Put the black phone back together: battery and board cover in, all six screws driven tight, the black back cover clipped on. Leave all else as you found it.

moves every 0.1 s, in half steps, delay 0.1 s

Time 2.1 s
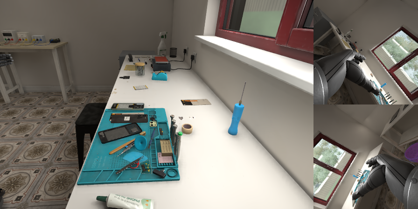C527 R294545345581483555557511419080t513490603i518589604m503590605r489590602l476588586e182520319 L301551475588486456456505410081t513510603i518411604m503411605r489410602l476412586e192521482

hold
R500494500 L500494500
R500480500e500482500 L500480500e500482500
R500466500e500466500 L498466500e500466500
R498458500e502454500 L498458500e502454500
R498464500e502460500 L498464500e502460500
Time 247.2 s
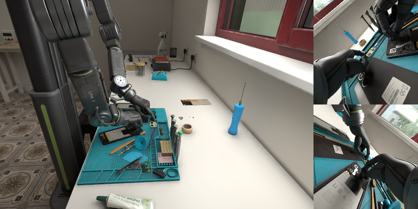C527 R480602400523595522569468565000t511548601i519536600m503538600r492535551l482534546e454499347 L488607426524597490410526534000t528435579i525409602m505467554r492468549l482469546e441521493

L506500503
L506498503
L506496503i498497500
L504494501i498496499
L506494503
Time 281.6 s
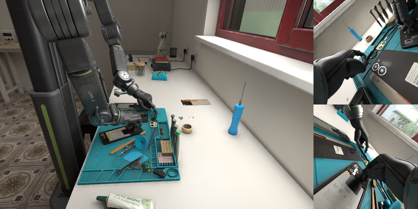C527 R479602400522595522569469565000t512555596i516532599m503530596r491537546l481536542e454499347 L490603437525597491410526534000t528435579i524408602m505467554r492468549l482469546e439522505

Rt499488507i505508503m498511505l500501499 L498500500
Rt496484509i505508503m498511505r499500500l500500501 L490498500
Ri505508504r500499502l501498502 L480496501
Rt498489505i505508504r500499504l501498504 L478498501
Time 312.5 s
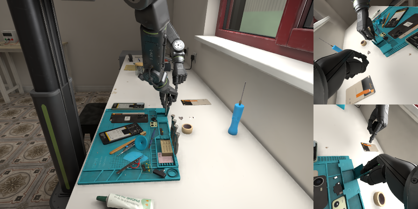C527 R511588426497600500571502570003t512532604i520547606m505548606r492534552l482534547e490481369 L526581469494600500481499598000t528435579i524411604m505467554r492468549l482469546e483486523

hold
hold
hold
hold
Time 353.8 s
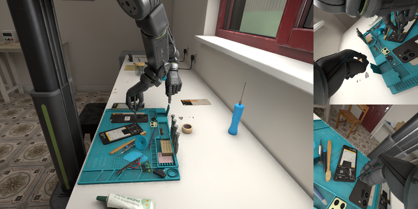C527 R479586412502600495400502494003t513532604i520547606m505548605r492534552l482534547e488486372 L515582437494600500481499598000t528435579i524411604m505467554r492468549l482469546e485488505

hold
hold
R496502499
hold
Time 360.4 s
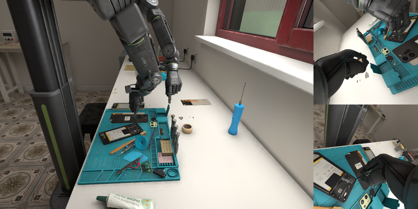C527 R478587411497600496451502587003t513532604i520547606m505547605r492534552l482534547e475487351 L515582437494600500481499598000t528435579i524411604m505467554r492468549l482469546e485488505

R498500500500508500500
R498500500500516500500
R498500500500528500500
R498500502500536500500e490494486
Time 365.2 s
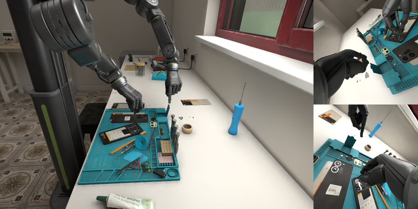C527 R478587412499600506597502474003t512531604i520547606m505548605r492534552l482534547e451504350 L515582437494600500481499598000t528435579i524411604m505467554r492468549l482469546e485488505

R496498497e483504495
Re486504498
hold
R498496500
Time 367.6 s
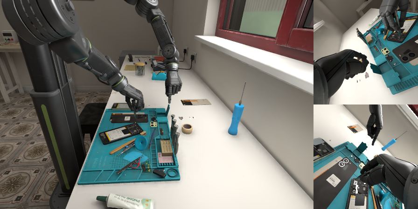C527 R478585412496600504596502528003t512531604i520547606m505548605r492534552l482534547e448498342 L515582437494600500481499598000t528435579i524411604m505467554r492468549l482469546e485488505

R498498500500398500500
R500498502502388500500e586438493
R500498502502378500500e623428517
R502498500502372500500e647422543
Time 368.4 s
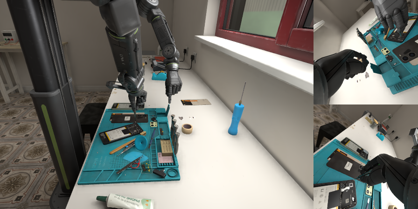C527 R478585412497600500493499600003t512531604i520547606m505548605r492534552l482534547e478480350 L516582437494600500481499598000t528435579i524411604m505467554r492468549l482469546e485488505

R499500494494358501500e526522551
R503502494494362499500
R503502496496368499500
R502500500496374499500
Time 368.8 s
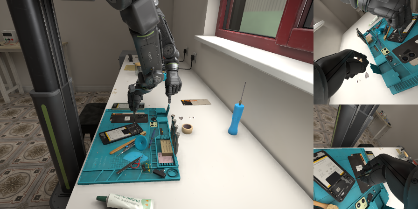C527 R478586411498600496425501567003t512531604i520547606m505548605r492534552l482534547e483483358 L515582437495600500481499598000t528435579i524411604m505467554r492468549l482469546e485488505

R501498504498384500500e533516576
R501498506498392500500
R499498506498402500500e518516564
R499498504498410500500
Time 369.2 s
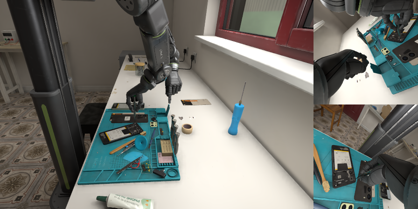C527 R479586411501600495401502511003t512531604i520547606m505548605r492534552l482534547e488485369 L515582437494600500481499598000t528435579i524411604m505467554r492468549l482469546e485488505

R497498504500420500500
R497500504500428500500
R497500504500436498500
R497500504500442498500
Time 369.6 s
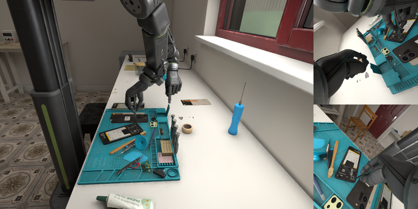C527 R479586411503600496405502469003t512531604i520547606m505548605r492534552l482534547e490486377 L515582437494600500481499598000t528435579i524411604m505467554r492468549l482469546e485488505

R497498504500460500500
R498498502498478500500
hold
hold
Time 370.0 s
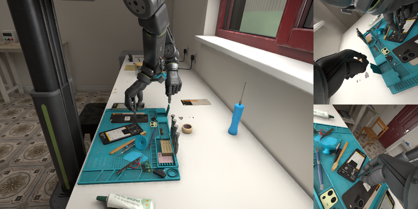C527 R478586412504600497412502453003t512531604i520547606m505548605r492534552l482534547e491486380 L515582437494600500481499598000t528435579i524411604m505467554r492468549l482469546e485488505

hold
hold
hold
R497498504
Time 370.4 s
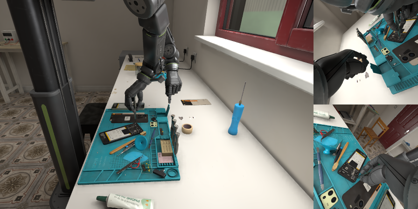C527 R479586412504600496412502453003t512531604i520547606m505548605r492534552l482534547e491486380 L515582437494600500481499598000t528435579i524411604m505467554r492468549l482469546e485488505

R499498504
R499500504
hold
hold
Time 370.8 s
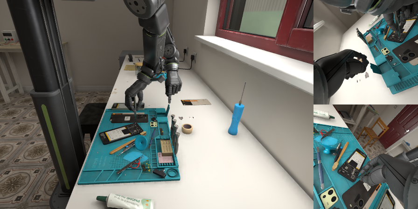C527 R479586412504600496412502453003t512531604i520547606m505548605r492534552l482534547e491486380 L515582437494600500481499598000t528435579i524411604m505467554r492468549l482469546e485488505

hold
hold
hold
hold
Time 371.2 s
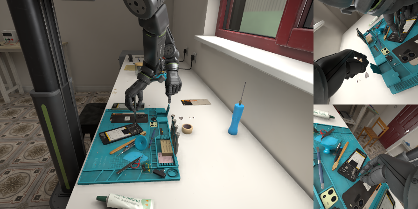C527 R479586412504600496412502453003t512531604i520547606m505548605r492534552l482534547e491486381 L515582437494600500481499598000t528435579i524411604m505467554r492468549l482469546e485488505

hold
hold
hold
R498500502
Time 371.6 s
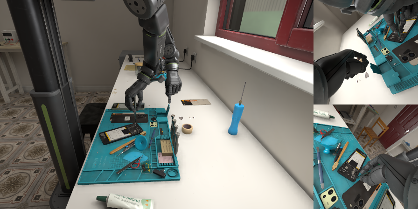C527 R479586412504600496412502453003t512531604i520547606m505548605r492534552l482534547e491486380 L515582437494600500481499598000t528435579i524411604m505467554r492468549l482469546e485488505

R498502502
hold
R498504500
hold
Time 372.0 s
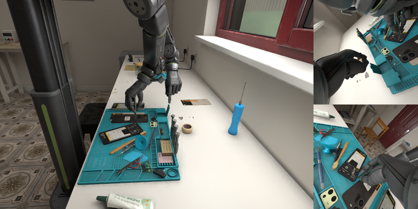C527 R479586412504600496412502453003t512531604i520547606m505548605r492534552l482534547e491486381 L515582437494600500481499598000t528435579i524411604m505467554r492468549l482469546e485488505

hold
hold
R498500502
hold
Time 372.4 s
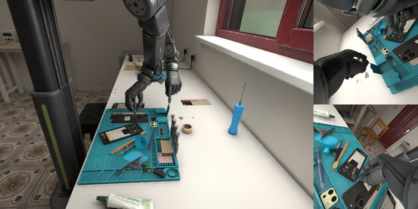C527 R479587412504600496412502453003t512531604i520547606m505548605r492534552l482534547e491486381 L515582437494600500481499598000t528435579i524411604m505467554r492468549l482469546e485488505

hold
hold
hold
hold
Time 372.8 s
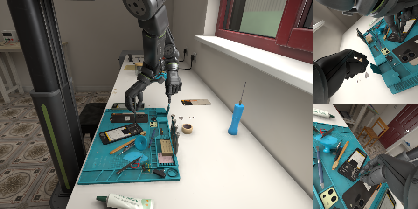C527 R479587412504600496412502453003t512531604i520547606m505548605r492534552l482534547e491487381 L515582437494600500481499598000t528435579i524411604m505467554r492468549l482469546e485488505

hold
R496500499
hold
R496500499500504500500
R498500500500508500500
R498500500500514500500
R500500502500520500500
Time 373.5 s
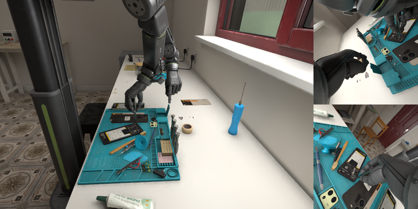C527 R478587412504600496410502456003t512531604i520547606m505548605r492534552l482534547e491487380 L515582437494600500481499598000t528435579i524411604m505467554r492468549l482469546e485488505

R500500502500526500500
R500498500500532500500
R498498500500536500500
R498498500502538500500
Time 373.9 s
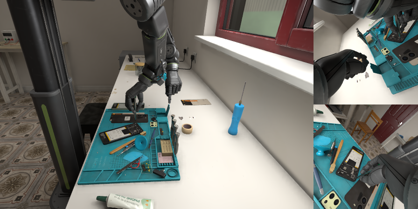C527 R479587412503600496404502471003t512531604i520547606m505548605r492534552l482534547e489487377 L515582437494600500481499598000t528435579i524411604m505467554r492468549l482469546e485488505

R498500500502536500500
R498500500500538500500
R498498500500536500500
R500498500500538498500
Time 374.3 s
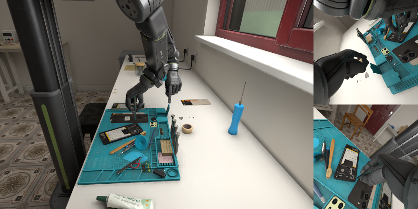C527 R479587412502600495400502492003t512531604i520547606m505548605r492534552l482534547e487488373 L515582437494600500481499598000t528435579i524411604m505467554r492468549l482469546e485488505

R500498500500536498500e494498477
R498500500500538500500
R498498500500538500500
R498498500500538500500
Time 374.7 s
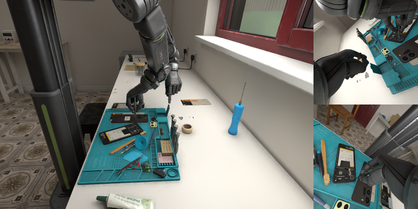C527 R479587412501600495401502513003t512531604i520547606m505548605r492534552l482534547e486488369 L515582437494600500481499598000t528435579i524411604m505467554r492468549l482469546e486488505

R498498500500536500500
R498500500500536500500
R498498500500538500500
R498498500500538500500
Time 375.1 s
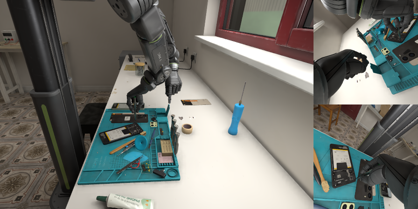C527 R479587412500600495405502533003t512531604i520547606m505548605r492534552l482534547e484488364 L515582437494600500481499598000t528435579i524411604m505467554r492468549l482469546e486488505

R498498500500538500500e487496478
R498500500500538500500
R498500500500536500500
R498500500500536500500
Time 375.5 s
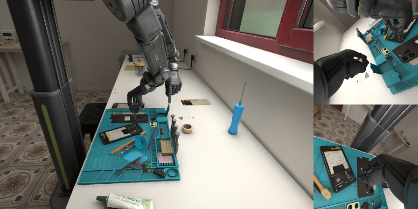C527 R479587411499600495414502552003t512531604i520547606m505548605r492534552l482534547e481487360 L515582437494600500481499598000t528435579i524411604m505467554r492468549l482469546e485488505

R498498500500534498500
R498498500500528498500
R498498500500520500500
hold
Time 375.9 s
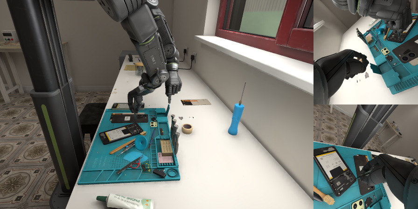C527 R479587411499600495424502565003t512531604i520547606m505548605r492534552l482534547e479487357 L515582437494600500481499598000t528435579i524411604m505467554r492468549l482469546e485488505

R498498502500504500500
hold
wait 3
R499492504
R501488506500500498500
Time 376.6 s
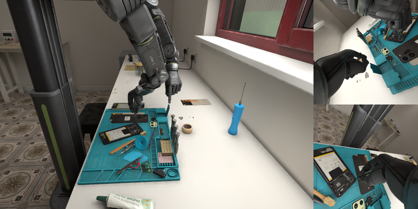C527 R479587411498600495425502567003t512531604i520547606m505548605r492534552l482534547e479487356 L515582437494600500481499598000t528435579i524411604m505467554r492468549l482469546e485488505

R506486511
R510492516
R511498518
R510504516
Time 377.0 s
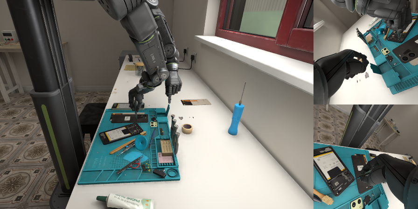C527 R480585413499600495425503567003t512531604i520547606m505548605r492534552l482534547e480487357 L515582437494600500481499598000t528435579i524411604m505467554r492468549l482469546e485488505

R504506511
R501504506
hold
hold
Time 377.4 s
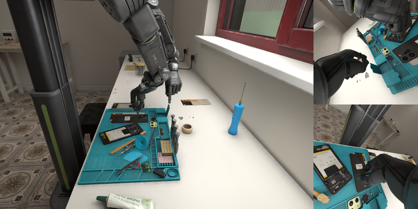C527 R481586414499600495425502567003t512531604i520547606m505548605r492534552l482534547e480488359 L515582437494600500481499598000t528435579i524411604m505467554r492468549l482469546e485488505

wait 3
R498500502
R498502502
R500506502
R500506502
R500506502
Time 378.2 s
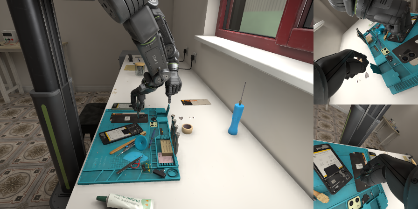C527 R481587414499600495425502567003t512531604i520547606m505548605r492534552l482534547e480488359 L515582437494600500481499598000t528435579i524411604m505467554r492468549l482469546e485488505

R498506502
R500504500
hold
R502500500
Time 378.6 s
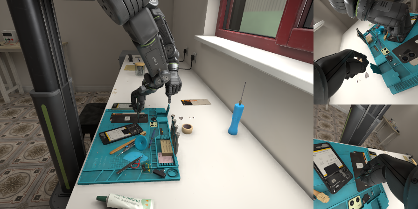C527 R482588414499600495425503567003t512531604i520547606m505548605r492534552l482534547e480489359 L515582437494600500481499598000t528435579i524411604m505467554r492468549l482469546e485488505

hold
hold
R500498502
R500496502
R498492502e508492501
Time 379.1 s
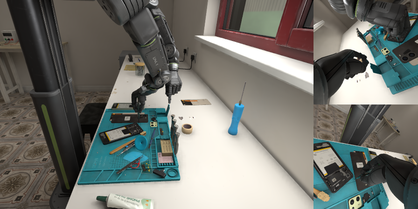C527 R482588414499600495425502567003t512531604i520547606m505548605r492534552l482534547e480489360 L515582437494600500481499598000t528435579i524411604m505467554r492468549l482469546e485488505

R498488502
R498486502
R498484502
R498484502500496500500
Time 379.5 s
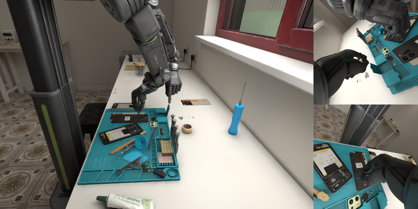C527 R482586415499600495425503567003t512531604i520547606m505548605r492534552l482534547e481487359 L515582437494600500481499598000t528435579i524411604m505467554r492468549l482469546e485488505

R496488499500482500500
R496492497500466500500
R494496497500450500500
R492498497500440500500
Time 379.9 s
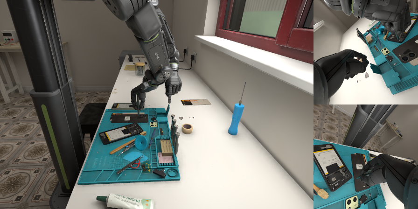C527 R482585414500600495416502555003t512531604i520547606m505548605r492534552l482534547e482487361 L515582437495600500481499598000t528435579i524411604m505467554r492468549l482469546e485488505

R492500497500434500500e525500545
R492498499500434500500
R492498497500432500500
R492498497498432500500
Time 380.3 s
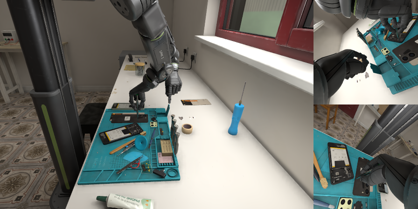C527 R481585413501600496402502521003t512531604i520547606m505548605r492534552l482534547e486486367 L515582437494600500481499598000t528435579i524411604m505467554r492468549l482469546e485488505

R490498496498432500500
R492498497498432500500e521496548
R490498496500432502500e519496546
R490498496500432502500e517496545
